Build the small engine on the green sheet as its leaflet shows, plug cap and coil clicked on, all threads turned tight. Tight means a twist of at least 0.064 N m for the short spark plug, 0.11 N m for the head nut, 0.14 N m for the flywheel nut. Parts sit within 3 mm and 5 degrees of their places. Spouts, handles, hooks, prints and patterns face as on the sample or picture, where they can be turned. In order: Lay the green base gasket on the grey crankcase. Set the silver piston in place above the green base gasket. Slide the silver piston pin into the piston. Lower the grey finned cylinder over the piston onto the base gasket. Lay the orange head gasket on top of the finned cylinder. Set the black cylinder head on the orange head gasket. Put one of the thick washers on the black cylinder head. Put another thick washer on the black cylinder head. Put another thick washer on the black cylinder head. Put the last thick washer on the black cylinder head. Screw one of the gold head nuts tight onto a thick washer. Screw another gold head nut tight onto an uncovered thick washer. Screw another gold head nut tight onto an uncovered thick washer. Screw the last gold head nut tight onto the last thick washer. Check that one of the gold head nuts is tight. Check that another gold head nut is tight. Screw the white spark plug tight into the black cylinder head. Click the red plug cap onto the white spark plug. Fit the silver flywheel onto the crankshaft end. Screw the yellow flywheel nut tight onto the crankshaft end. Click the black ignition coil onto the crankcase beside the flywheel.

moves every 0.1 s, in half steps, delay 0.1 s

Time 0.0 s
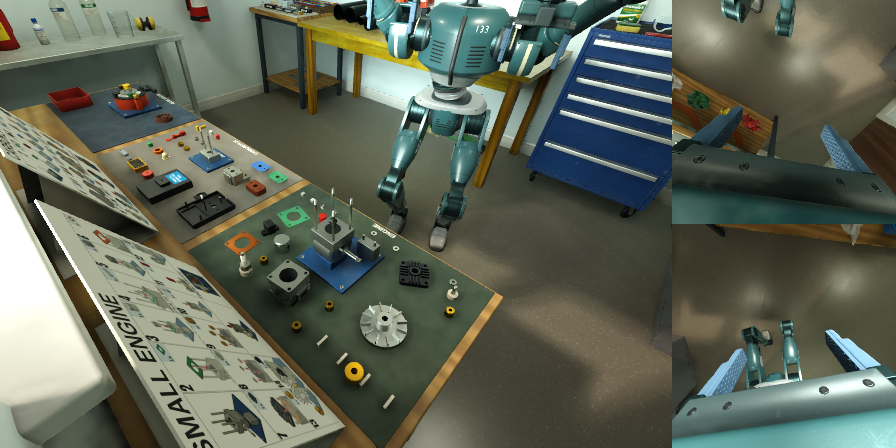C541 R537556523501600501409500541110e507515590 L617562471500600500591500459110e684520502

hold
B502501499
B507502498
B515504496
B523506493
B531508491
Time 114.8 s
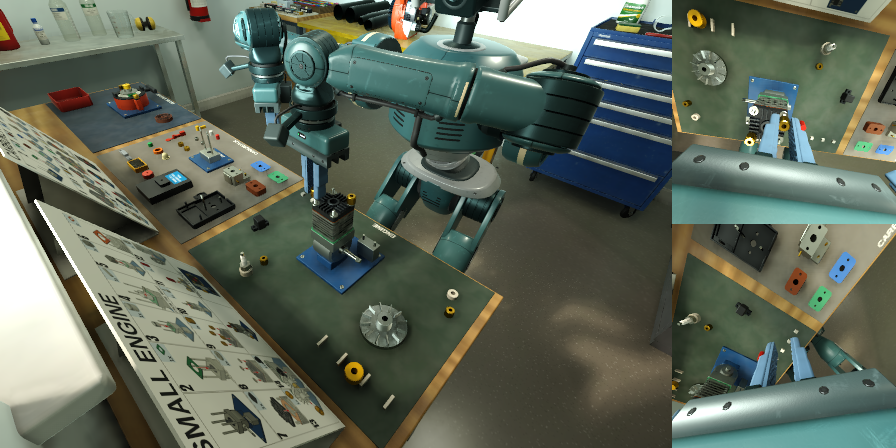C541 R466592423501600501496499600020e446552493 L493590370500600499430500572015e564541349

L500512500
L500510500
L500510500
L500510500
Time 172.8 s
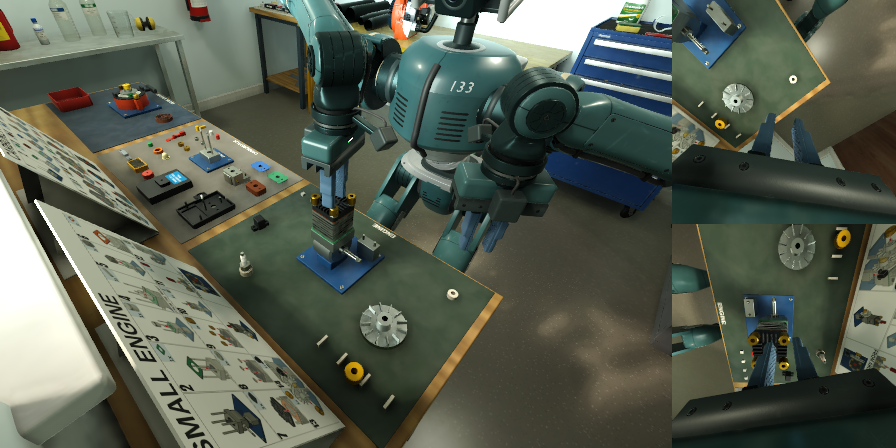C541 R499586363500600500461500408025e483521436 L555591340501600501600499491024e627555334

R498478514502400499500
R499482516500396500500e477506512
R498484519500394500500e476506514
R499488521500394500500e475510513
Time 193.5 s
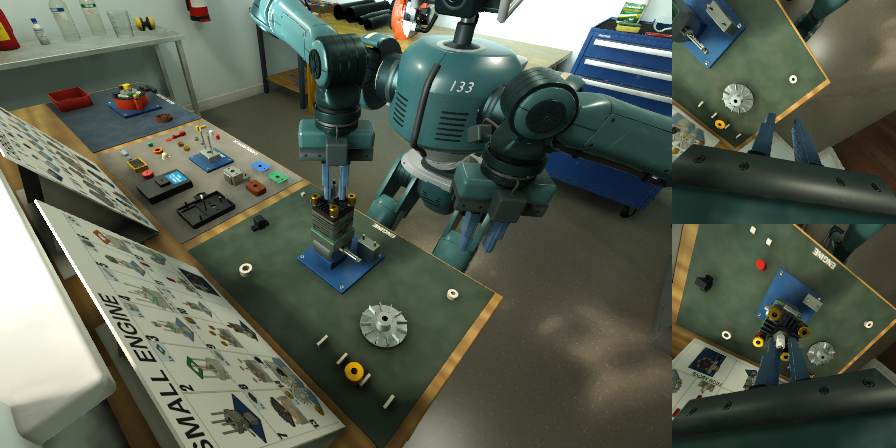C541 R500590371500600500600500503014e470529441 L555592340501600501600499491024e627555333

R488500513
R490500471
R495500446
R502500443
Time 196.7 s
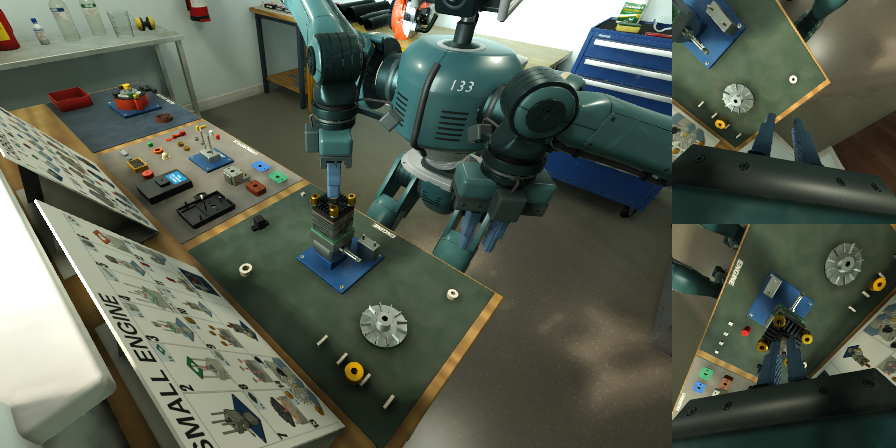C541 R499590371500600500485500401010e482517441 L555591341501600501600499491024e627555334

R502500499500612500500
R502500499500594500500
R500500500500570500500
R500500500500538500500
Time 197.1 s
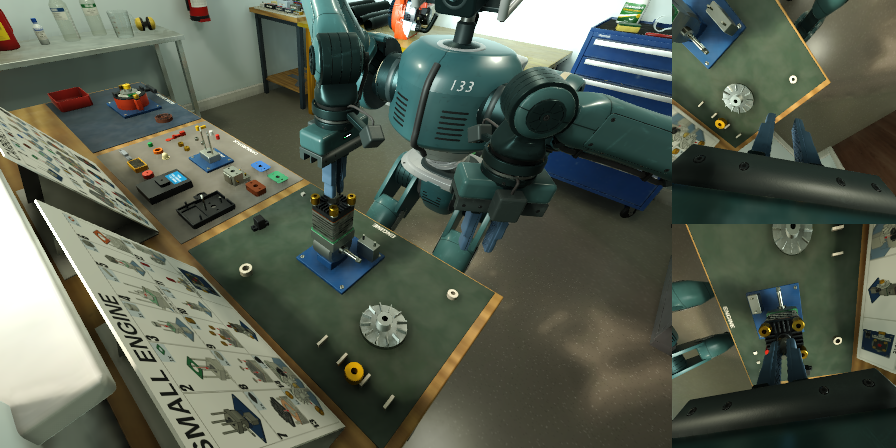C541 R499590371500600500427500431009e489513442 L555591340501600501600499491024e627555334

R500500500500514500500
hold
hold
R500500500500500500510
hold
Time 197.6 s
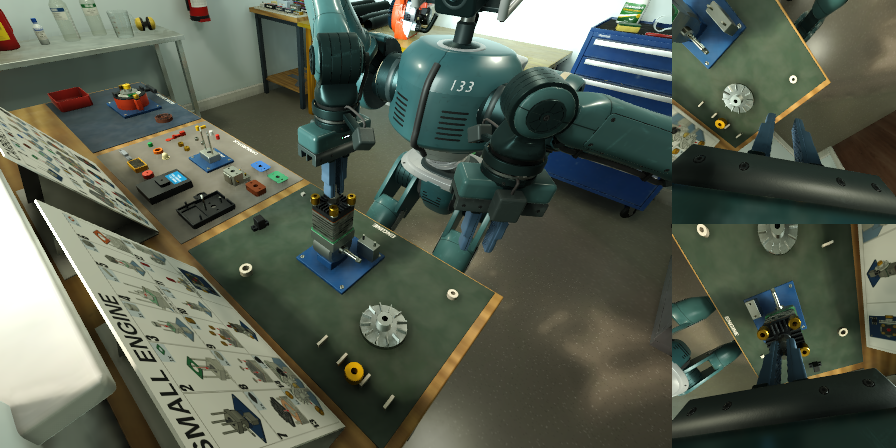C541 R499590371500600500423500436009e489512442 L555591340501600501600499491024e627555334

hold
hold
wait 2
R500484500500500500514
R498466501
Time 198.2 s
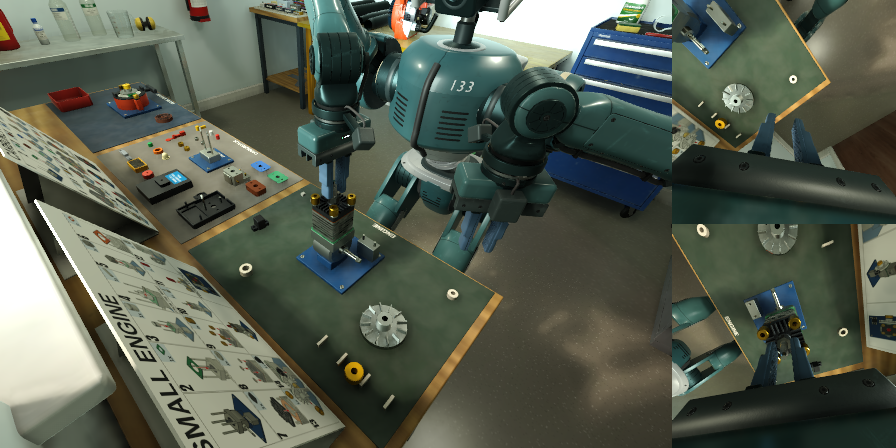C541 R499589371500600501423500436019e489512442 L555591340501600501600499491024e627555334

R499448503
R497444508
R495464525500496500500
R489494546500490500500
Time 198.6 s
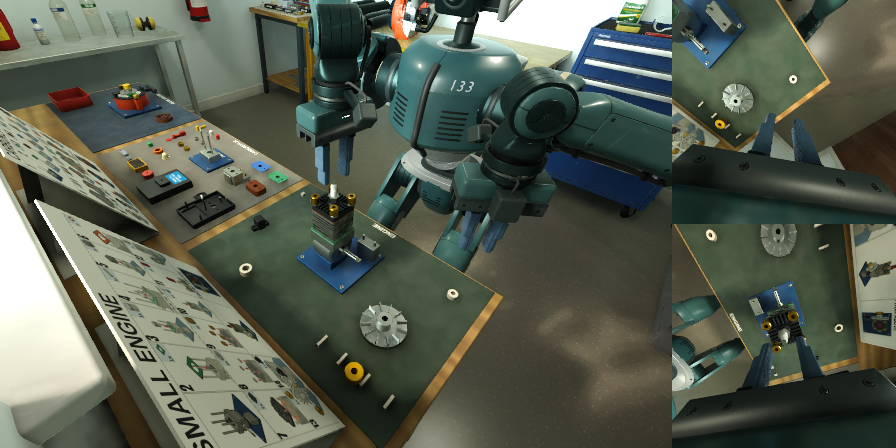C541 R499579372500600500423500436033e489509446 L555591340501600501600499491024e627555334

R484534566500480500500
R482564579500472500500
R483590581502468499500e462504544
R483604573502466499500e463512530
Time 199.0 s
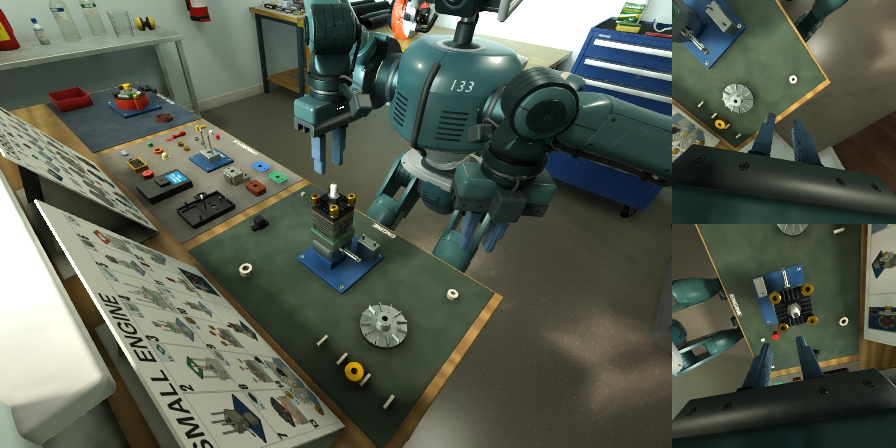C541 R496588386500600500434500425033e482508457 L555591341501600501600499491024e627555334

R486612561501466502500e455528509
R490614547500466500500e445544492
R494606532500472500500e457544477
R497592517500480500500
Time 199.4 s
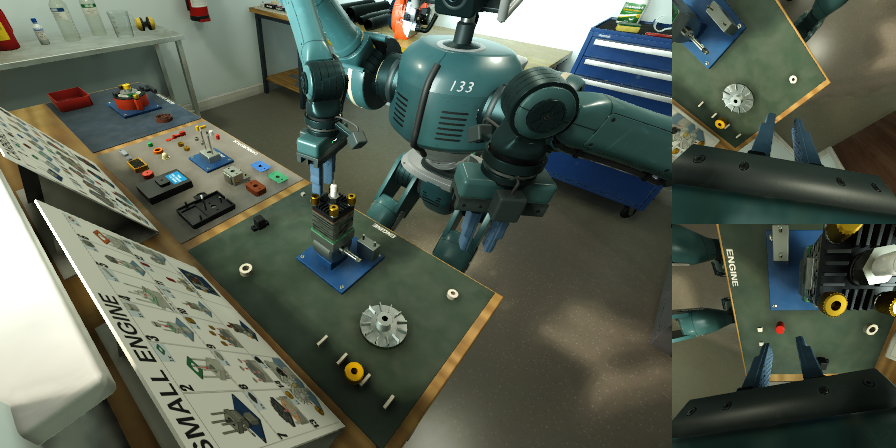C541 R494611398500600501455501411033e472516456 L555591340501600501600499491024e627555334

R499564507500490500500
R499540503500496500500
R498518501
hold
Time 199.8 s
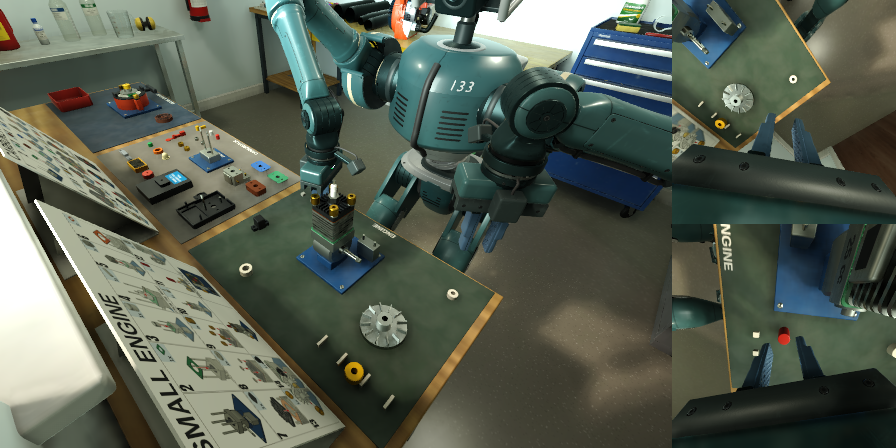C541 R493623400500600501461501408033e471519452 L555591340501600501600499491024e627555334

hold
hold
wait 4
R499510498
R502524499
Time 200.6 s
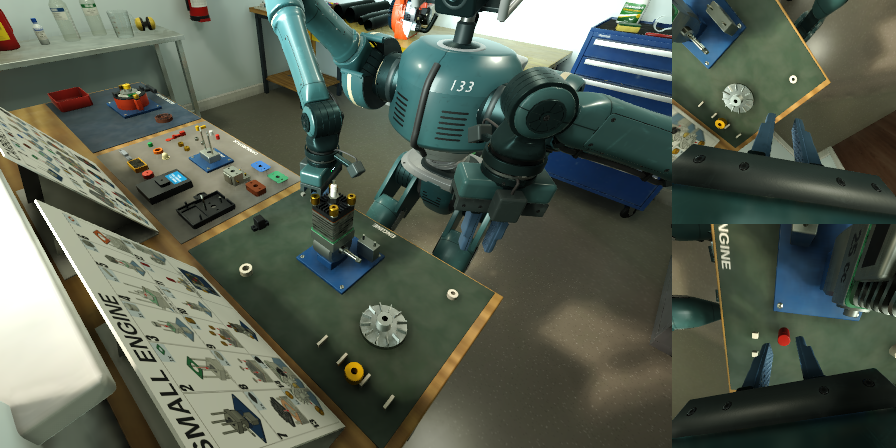C541 R493624400500600501461500408033e471519451 L555591341501600501600499491024e627555334

R502536499
R500536500
R500528500
R500520500
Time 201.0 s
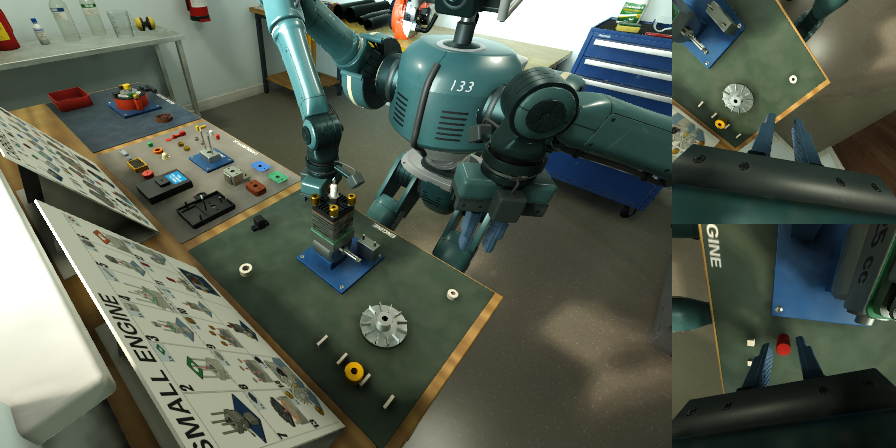C541 R493631400500600501461501408033e471522447 L555591340501600501600499491024e627555334

R500510500
R500504500
hold
hold
R500500500502500499477
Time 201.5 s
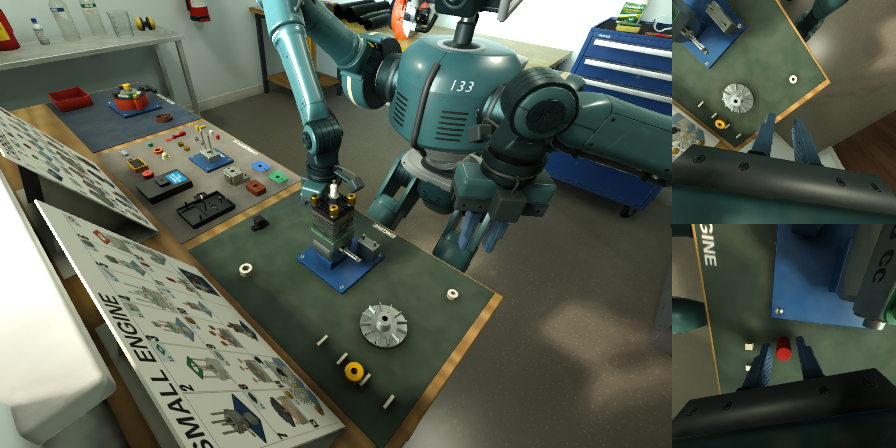C541 R493632400500600501461501408033e472523446 L555591340501600501600499491024e627555334

hold
hold
hold
hold
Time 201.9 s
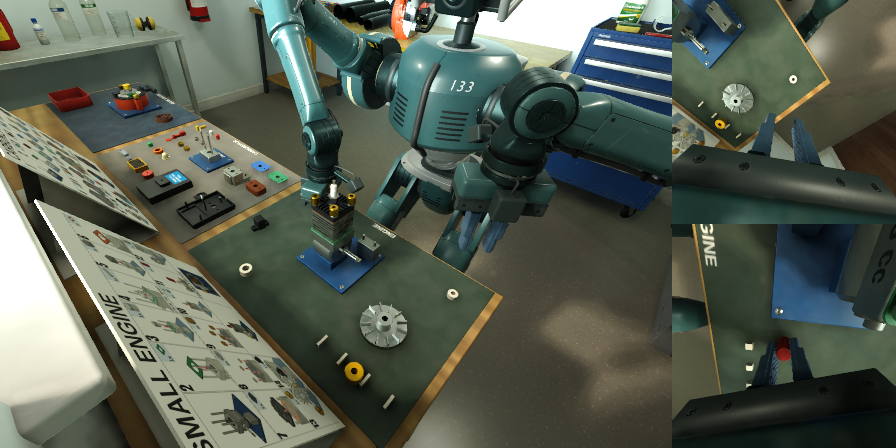C541 R493632400500600501461501408017e471523446 L555591340501600501600499491024e627555334

hold
R500484500500500500491
R500466500
R502440499500502500500
R502418495500506500500
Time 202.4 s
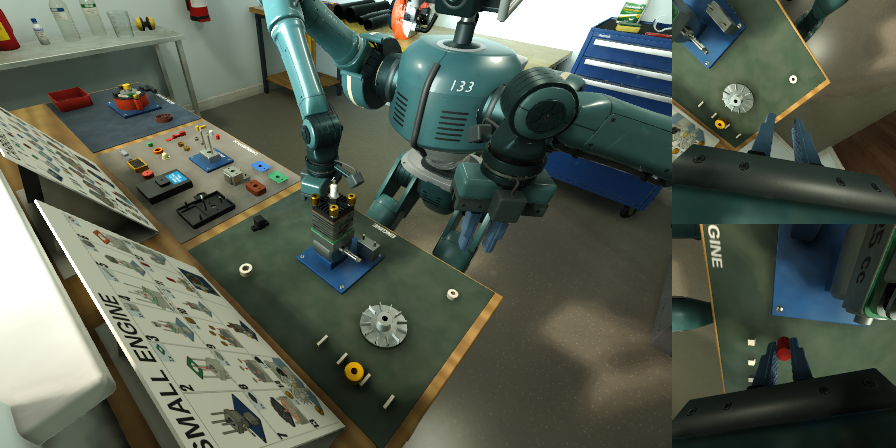C541 R493626400500600501460501408017e471520450 L555591340501600501600499491024e627555334

R503398487500514500500
R503386480500520500500
R507382470500522500500
R511384459500522500500
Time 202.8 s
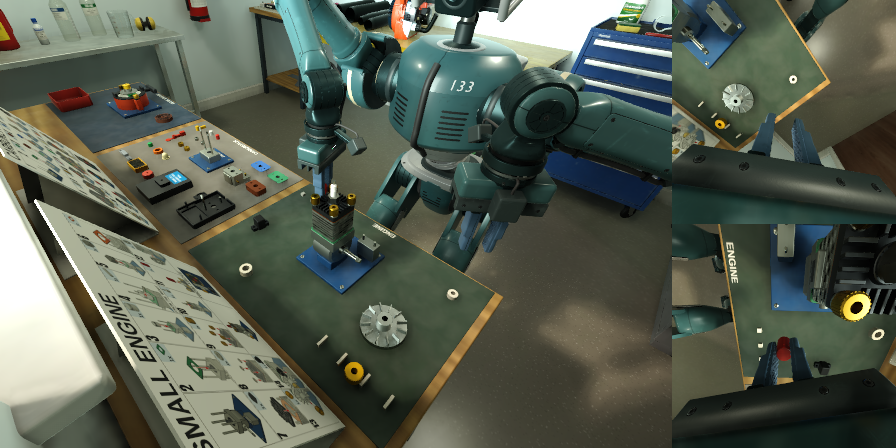C541 R494603396500600501449501414017e474513458 L555591341501600501600499491024e627555334

R512390444502522499500
R514398435502522499500
R517414427500520500500
R518432424501516502500
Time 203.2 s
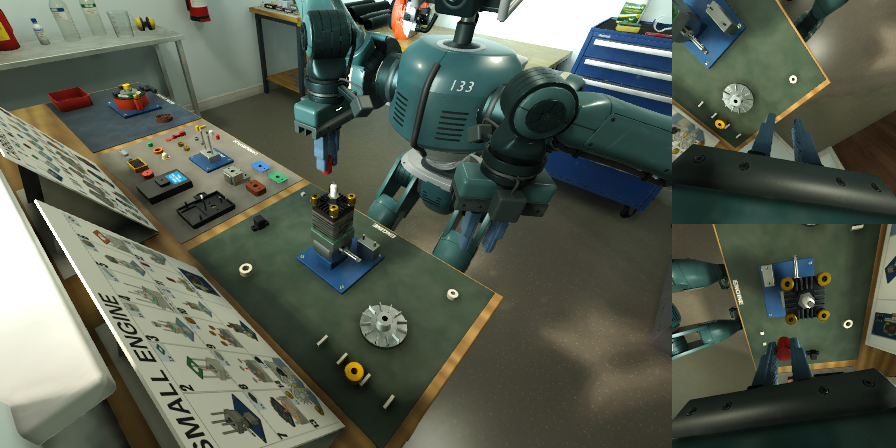C541 R497581383501600501437502423017e482510453 L555591340501600501600499491024e627555334

R515460432500512500500
R512486444
R506508468498502501500
R502518486
